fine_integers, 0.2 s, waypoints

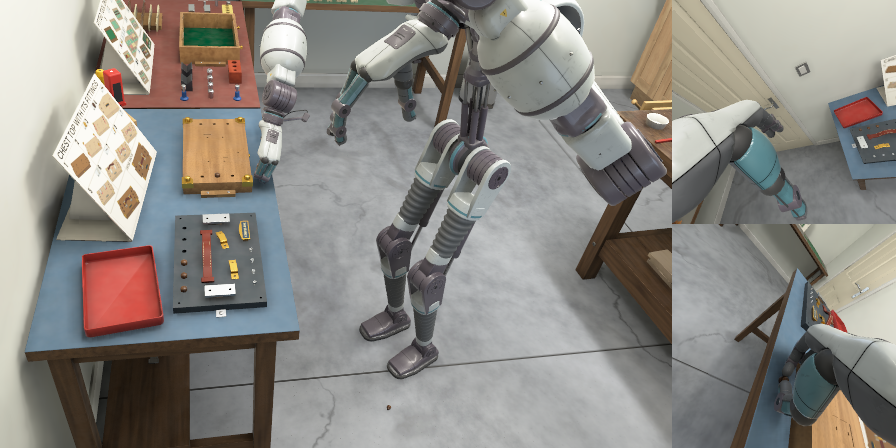R 512 -256 807, 24 -16 -96, 49 87 -2, 1, tips 24 41 133, 27 71 135, 8 54 91. L 646 427 1415, 0 0 -100, -100 0 0, 119, tips 21 14 152, 30 -130 154, 6 -130 154. Base. Camera 1181 1108 1906, -45 -63 -64, -86 51 10
51228,-25611,80726,7217,27692,-1322,120,2406,4077,13335,2736,7057,13514,832,5417,9071,64582,42738,141498,22179,-22205,-16,11900,2141,1353,15193,2992,-12962,15359,581,-13013,15448,0,0,0

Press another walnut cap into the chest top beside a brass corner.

51228,-25611,81326,7216,27692,-1322,0,2468,4438,13177,2809,6666,13335,832,5417,8671,64573,42754,141527,22180,-22207,-17,11900,2138,1352,15194,2993,-12959,15360,581,-13010,15449,6,13,0
